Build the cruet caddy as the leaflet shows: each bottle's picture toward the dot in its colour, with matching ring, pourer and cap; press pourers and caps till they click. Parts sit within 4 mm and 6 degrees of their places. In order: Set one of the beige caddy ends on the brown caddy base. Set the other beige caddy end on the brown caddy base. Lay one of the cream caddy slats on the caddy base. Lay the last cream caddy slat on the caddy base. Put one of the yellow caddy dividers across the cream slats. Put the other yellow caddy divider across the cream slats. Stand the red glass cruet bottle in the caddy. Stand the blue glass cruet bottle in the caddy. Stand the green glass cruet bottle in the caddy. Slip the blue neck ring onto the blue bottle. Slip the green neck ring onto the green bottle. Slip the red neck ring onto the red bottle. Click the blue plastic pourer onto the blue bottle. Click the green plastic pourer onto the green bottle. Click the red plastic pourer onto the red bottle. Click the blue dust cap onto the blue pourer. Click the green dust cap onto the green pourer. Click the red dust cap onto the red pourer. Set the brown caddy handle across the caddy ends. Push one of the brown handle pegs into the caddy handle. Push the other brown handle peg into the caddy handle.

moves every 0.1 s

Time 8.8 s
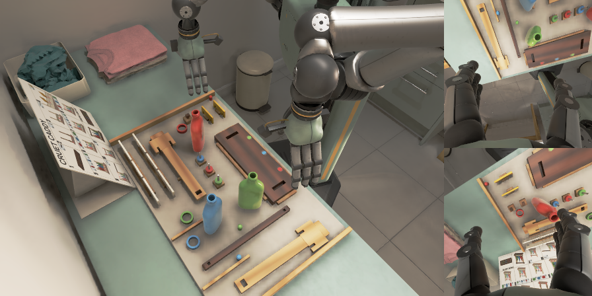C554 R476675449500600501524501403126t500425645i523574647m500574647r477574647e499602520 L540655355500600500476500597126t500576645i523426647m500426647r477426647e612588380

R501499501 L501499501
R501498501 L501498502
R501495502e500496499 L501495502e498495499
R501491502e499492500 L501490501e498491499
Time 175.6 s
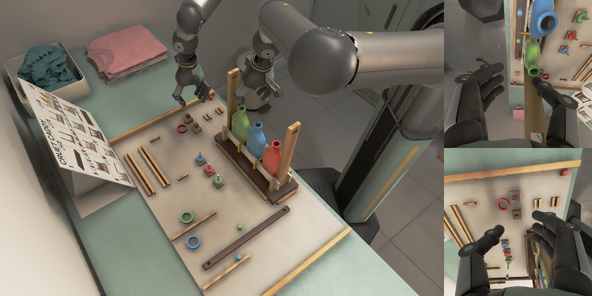C554 R473703449499600500583501556049t500466645i523532647m500533646r477533646e523596494 L522679427491597523418506443049t500534645i523467647m500467647r477468646e539581343

L505498503
hold
L501499500
hold
Lr500499500
Lt500506502i500490502m500494501r500490502
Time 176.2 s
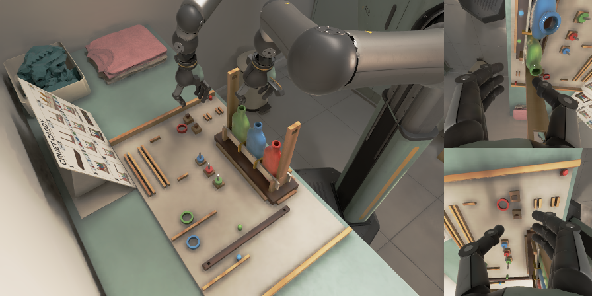C554 R473703449499600500583501556049t500466645i523532647m500533646r477533646e523596494 L523678427491597523418506443049t500534645i523467647m500467647r477468646e539581344

Lt500520504i500470501m500481503r500470502
Lt500533503i500447492m500467502r500450494
Lt500532500i500442481m500466499r500444483
Lt500526496i500460482m500476496r500464485
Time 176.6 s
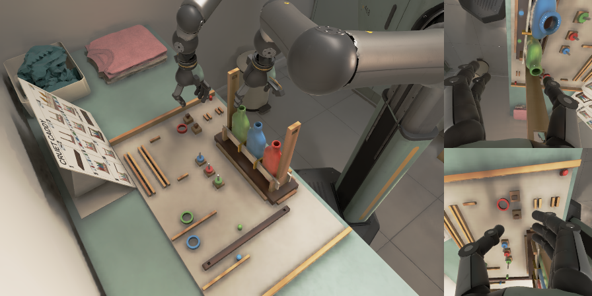C554 R473703449499600500583501556049t500466645i523532647m500533646r477533646e523596494 L523678427491597523418506443106t500561649i523418642m500437650r477420644e539581344

Lm500489497r500482490
Li500493494r500490492
hold
L501499500t500500499i500498498m500501500
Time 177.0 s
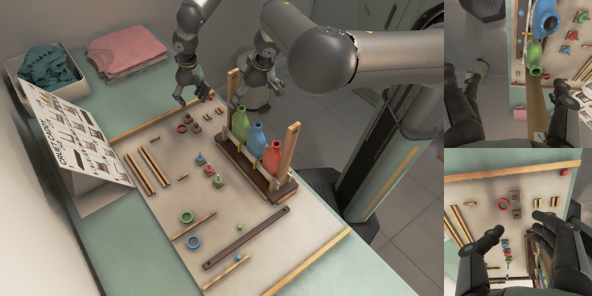C554 R473703449499600500583501556049t500466645i523532647m500533646r477533646e523596494 L523678427491597523418506443126t500575645i523399630m500426647r477401632e539581344

L500497497t500495500m500505500
L497494492t500492500m500508500
L493494482499501500500t500490500m500510500
L488495471t500490499m500510499
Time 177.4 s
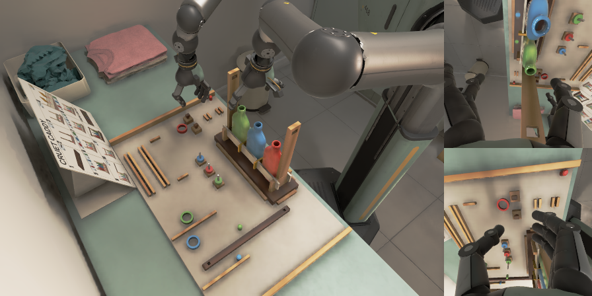C554 R473703450499600500583501556049t500466645i523532647m500533646r477533646e523596494 L521677423491597523418506444115t500567645i523398629m500435647r477402633e540580340

L483498459498502500500t500491499m500510499e515497472
L480501451497502499500t500493500m500510500e516499472
L477504448497502499500t500494500m500510500e516502473
L476508449498502499500t500494500m500511500e514504478
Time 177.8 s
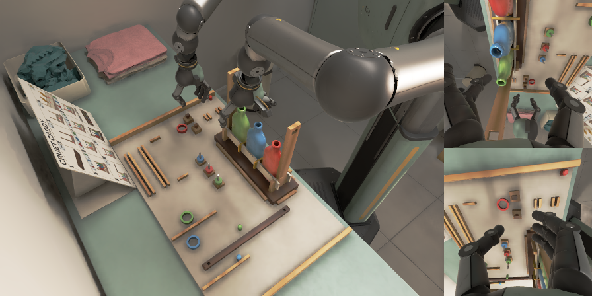C554 R473703449499600500583501556049t500466645i523532647m500533646r477533646e523596494 L511677403492598520416504446093t500558645i523398629m500447647r477402633e548579327

L476514452497503499500t500493500m500512500
L476520456497503500500t500492500m500512500
L476527459496503499500t500491500m500505500
L477532461496503499500t500491500m500505500
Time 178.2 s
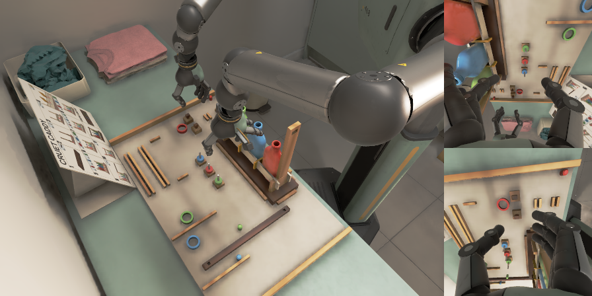C554 R473703449499600500583501556049t500466645i523532647m500533646r477533646e523596494 L500687382494598517414504450073t500551645i523398629m500460647r477402633e550584322

L477533461496503499500t500491500
L479532459496504499500t500491500
L480530457496504500500t500500499m500505500
L481528454495504500500t500490499i500502502m500520496r500498498e493521506
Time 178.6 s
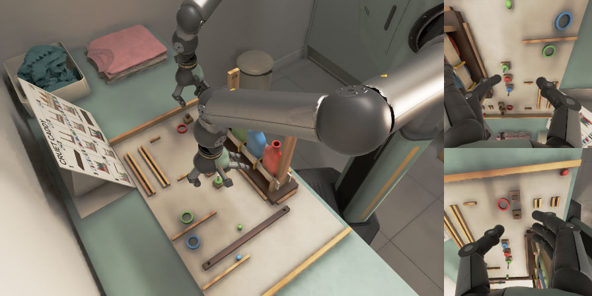C554 R473703449499600500583501556049t500466645i523532647m500533646r477533646e523596494 L490701364497599511411502455061t500542645i523398629m500463647r477402633e548591323

L482526453495504499500t500498500i500499500m500499500r500496496e493526506
L483526454496504498500t500497500m500495500r500498498e491528509
L484527458496504499500e490528513
L486527462496504499500e490530517
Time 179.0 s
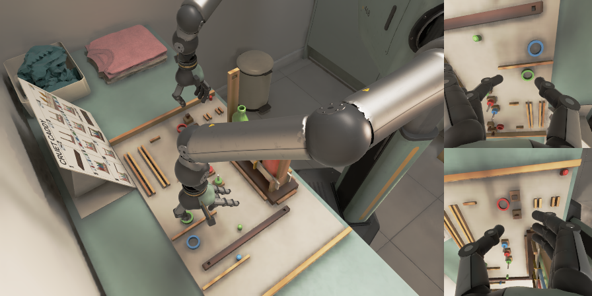C554 R473703449499600500583501556049t500466645i523532647m500533646r477533646e523596494 L482714342500600505408502461056t500539645i523397629m500465646r477403634e545602326

L490524472497503500500r500497498e490525517
L494520482497502500500
L497513491r500496497
L500508498r500496496
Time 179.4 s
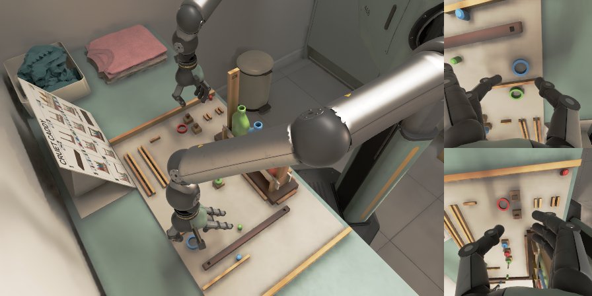C554 R473703449499600500583501556049t500466645i523532647m500533646r477533646e523596494 L479723333501600502407501464058t500539645i523397629m500464646r477401633e543610331

hold
L501500501r500497497
hold
L502499501
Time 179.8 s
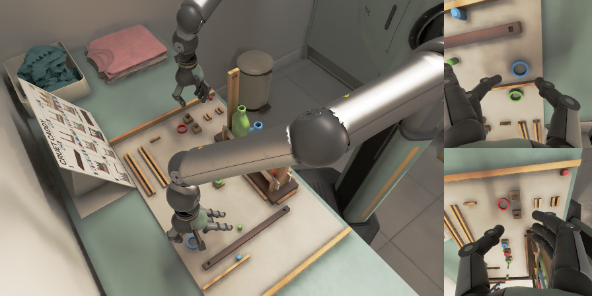C554 R473703449499600500583501556049t500466645i523532647m500533646r477533646e523596494 L478724333501600501407501464058t500539645i523397629m500464646r477401632e542611332

hold
Lt500498500m500501500r500497497
L501502500500501500500t500495500m500504500
L500506500t500497500i500501501m500505500
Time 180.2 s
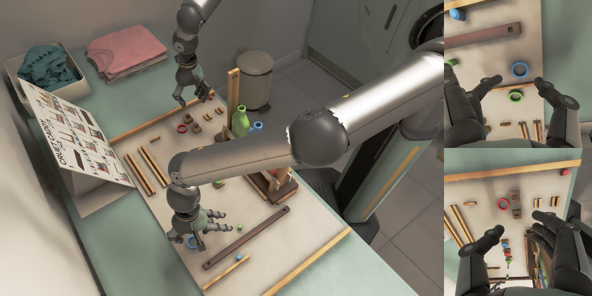C554 R473703449499600500583501556049t500466645i523532647m500533646r477533646e523596494 L478726332501600501406501465054t500537645i523397629m500465646r477401633e542611332

L500512500500500501500t500499500m500501500e498518508
L499516500m500500501
L500517499500500501500t500495499i500501501m500506499r500497497
L500513501t500499500i500500499m500501500r500496496
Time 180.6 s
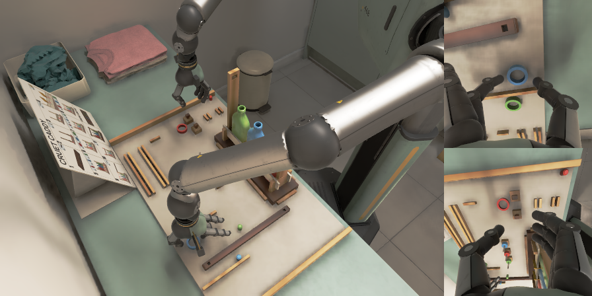C554 R473703449499600500583501556049t500466645i523532647m500533646r477533646e523596494 L478733332499600501406500465048t500535645i523398630m500469646r477402633e542618335

L502509501t500496500m500504500
L502504502t500494501m500505501
Lt500490500m500509500
Lt500490500m500505500
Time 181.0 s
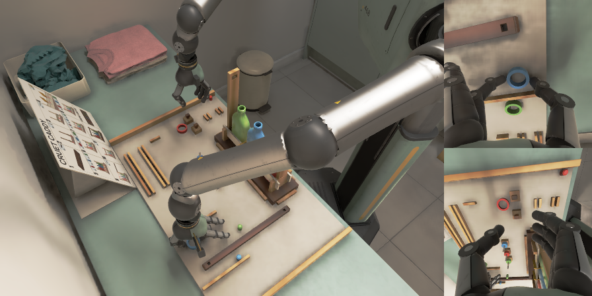C554 R473703449499600500583501556049t500466645i523532647m500533646r477533646e523596494 L478734332499600501406500465041t500530645i523401633m500472647r477402633e542620336

Lt500495500m500506500
Lt500498499m500504499r500496496
Lt500495498i500498498m500511497r500498498
L502499500t500491497i500501501m500517495r500501501
L502495500t500490497i500504503m500518494r500504503
L502490500t500490497i500505504r500505504
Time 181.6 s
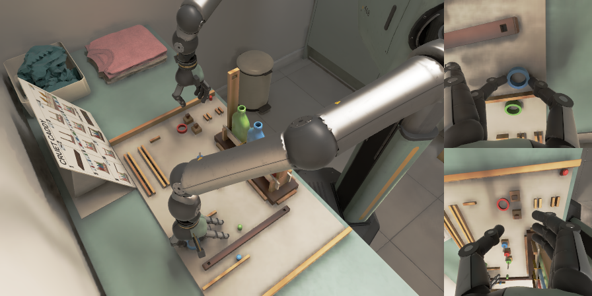C554 R473703449499600500583501556049t500466645i523532647m500533646r477533646e523596494 L478734332499600501406500465034t500527645i523404635m500475646r477404635e542620336

L502484501i500506504m500517495r500505504
L502481501t500491497i500506504m500514496r500505504
L502482500t500494499m500509498
L502487501t500496499i500504502m500507499r500501501
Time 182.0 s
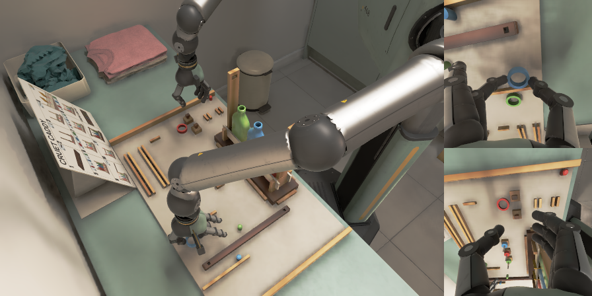C554 R473703449499600500583501556049t500466645i523532647m500533646r477533646e523596494 L478728331499600501407500464034t500527645i523410639m500475646r477409639e543615332

L502493501r500498499
L502497501t500495499
Li500503501r500498498
hold
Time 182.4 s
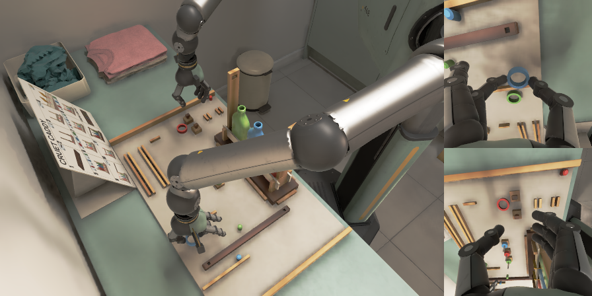C554 R473703449499600500583501556049t500466645i523532647m500533646r477533646e523596494 L478726331499600501407500464035t500527645i523414641m500474647r477410640e543614332

hold
hold
hold
L502498501
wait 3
